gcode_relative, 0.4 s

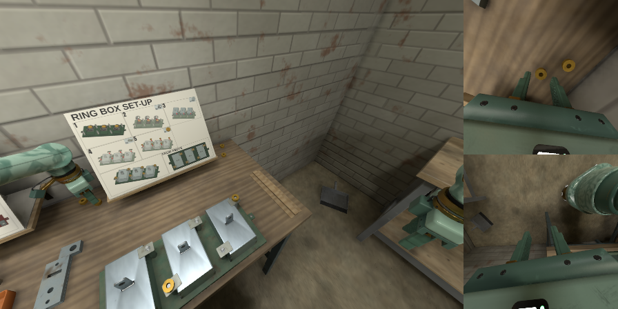R 277 -447 169, 1 0 -100, -64 77 0, 40. L 517 519 49, 0 1 -100, 64 77 1, 40. Base. Camera 136 -4 574, 76 -4 -65, -5 -100 0

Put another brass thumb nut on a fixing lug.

T2 G91 G1 X1.7 Y-0.2 Z-24.7
